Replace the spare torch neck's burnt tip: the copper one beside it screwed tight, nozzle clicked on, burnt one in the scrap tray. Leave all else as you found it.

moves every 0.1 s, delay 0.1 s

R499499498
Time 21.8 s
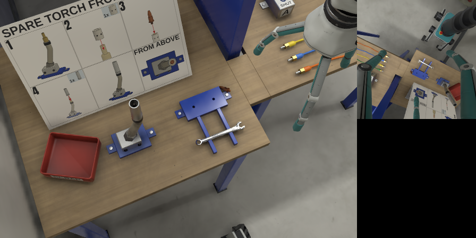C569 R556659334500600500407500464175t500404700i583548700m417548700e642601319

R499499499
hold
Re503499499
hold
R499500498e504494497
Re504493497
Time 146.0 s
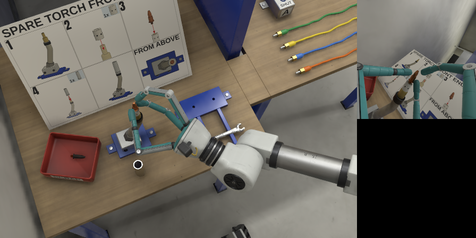C569 R471688335414489550551492585023t500482667i516509667m485509667e616667278

R511479492495500492500
R505468495492500487500
R499461495491499483500
R499463494493498481500
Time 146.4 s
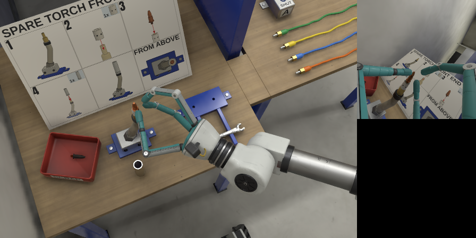C569 R474683334414499551551493586023t500482667i516509667m485509667e619671266

R502471495495498480500
R505482497497498475500
R505491499498497467500
R505496500499495461500
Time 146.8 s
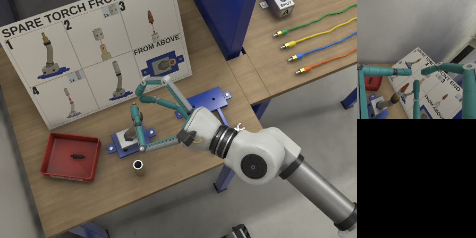C569 R473674332414519548546486588023t500482667i516509667m485509667e600678240

R504498500500493457500e457501537
R504498501499490456500e462497563
R502497500498488456500e464490582
R502497500498489463500e471486580
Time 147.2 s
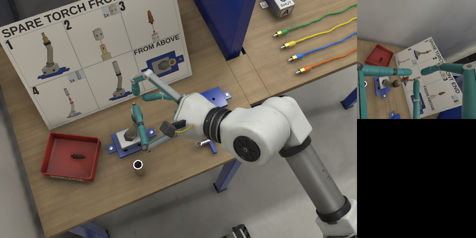C569 R475676332426553542529469591023t500482667i516509667m484509667e588678253

R501497498498492474500
hold
hold
hold
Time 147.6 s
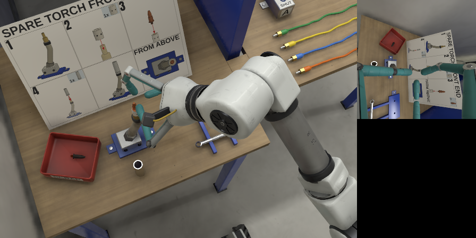C569 R476677331440571536513465593023t500482667i516509667m485509667e583676266

hold
hold
Rt500497504i503501504m497502504
Rt500480519i516509519m484509519
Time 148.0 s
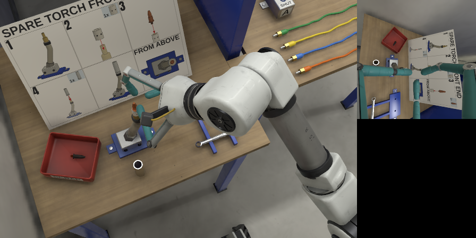C569 R476677331441573535512465593023t500482667i516509667m485509667e583675267

Rt500452531i540523531m459523531
Rt500436526i550529527m449529527
Rt500448511i543525512m457525512
Ri527516501m474516501
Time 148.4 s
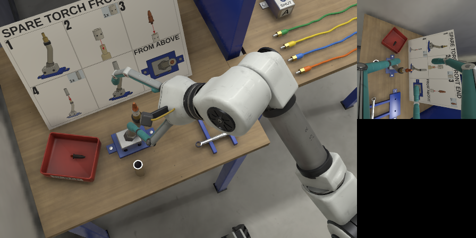C569 R476677331441573535512465593138t500421701i564536701m436537700e583675267

Rt500490499i514508498m487508499
hold
hold
R498498499502494493500t500507500i495497500m506497500e505491529
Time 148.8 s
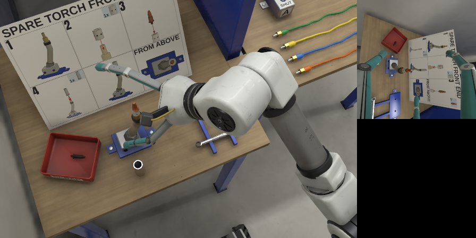C569 R476677331441573535512465593175t500404699i583548699m417548700e583675267

R497497500503489486500t500512500i489494500m510494500e507480556
R496497502504483480500t500512500i489494500m509494500e507467578
R496497503504481478500t500511500i490494500m509495500e504458584
R496497502503479477500t500512500i490494500m509495500e500452581
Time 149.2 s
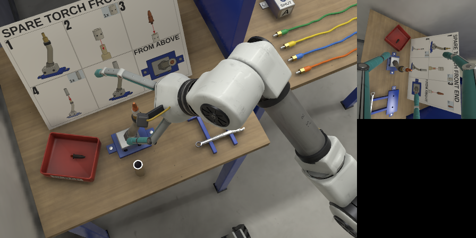C569 R476677331447579531497462592154t500417700i572541700m427542700e584668286

R497497501502479477500t500511500i490494500m509495500e495448576
R497497502501478478500t500511500i490494500m509495500e491445569
R497498502500477478500t500511500i490494500m509495500e488442563
R496497502499477479500t500511500i490494500m509495500e486441556
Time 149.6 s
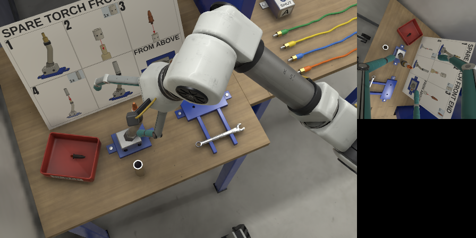C569 R475677331461589523468463587125t500432700i559534700m439535700e582652307

R496497502498476479500t500511500i489494500m509494500e483440549
R496497502497476480500t500511500i489494500m509494500e480440543
R496498502496476481500t500512500i489494500m509494500e477442536
R496498502495476482500t500512500i489494500m510495500e475448528
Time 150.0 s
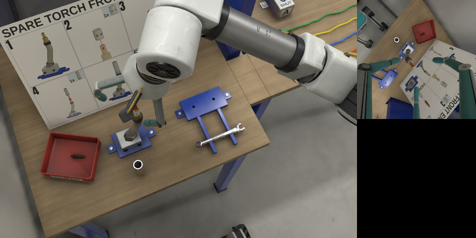C569 R475677331477596514440474576096t500447700i546526699m450528700e576634322

R495498502494475482500t500512500i490494500m510495500e472450522
R495498502493475483500t500512500i490494500m510494500e470450518
R495498502493476484500t500512500i490494500m510494500e470452514
R496498501495482489500t500512500i489494500m511494500e478464509
